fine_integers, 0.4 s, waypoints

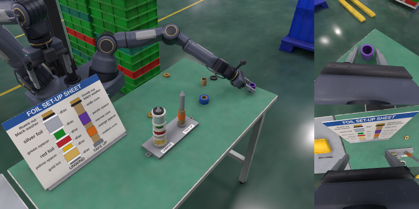R 371 -245 1215, 0 0 -100, 0 100 0, 110. L 697 647 824, 65 50 -57, 61 -79 0, 52. Base. Camera 1154 -540 1699, -55 54 -64, 73 68 -4
37148,-24477,121489,-37,-31412,-4,11000,69735,64689,82390,-24126,-8237,-12551,5214,0,0,0

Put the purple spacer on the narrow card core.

37172,-24467,121482,-38,-31421,-8,11000,69673,64657,82348,-24120,-8237,-12552,3115,7,-5,0
